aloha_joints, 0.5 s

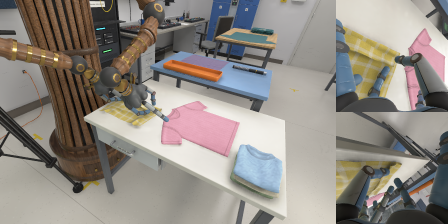R joints 37 51 -134 101 37 -23 0, 369 135 739, -3 67 -74, -3 74 67, 24, tips 0 -23 179, 144 0 159, 0 21 178, -140 0 162. L joints 25 47 -108 74 34 -106 -21, 561 205 739, -3 67 -74, -3 74 67, 28, tips 0 24 178, 146 0 158, 0 -24 179, -145 0 159. Torso joints 479. Base. Camera 1191 -205 1231, -63 53 -57, 61 79 6
[0.429, 0.819, -1.884, 1.295, 0.595, -1.845, -0.358, 0.15, 0.000, 0.024, 0.178, 0.146, 0.000, 0.158, 0.000, -0.024, 0.179, -0.145, 0.000, 0.159, 0.648, 0.890, -2.344, 1.754, 0.654, -0.403, -0.003, 0.12, 0.000, -0.023, 0.179, 0.144, 0.000, 0.159, 0.000, 0.021, 0.178, -0.140, 0.000, 0.162, 0.479, 0.000, 0.000, 0.000]

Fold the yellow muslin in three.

[0.421, 0.818, -1.879, 1.292, 0.596, -1.847, -0.357, 0.14, 0.000, 0.023, 0.179, 0.145, 0.000, 0.158, 0.000, -0.023, 0.179, -0.145, 0.000, 0.158, 0.653, 0.895, -2.348, 1.759, 0.655, -0.400, -0.003, 0.13, 0.000, -0.023, 0.179, 0.146, 0.000, 0.157, 0.000, 0.022, 0.179, -0.145, 0.000, 0.158, 0.479, 0.000, 0.000, 0.000]
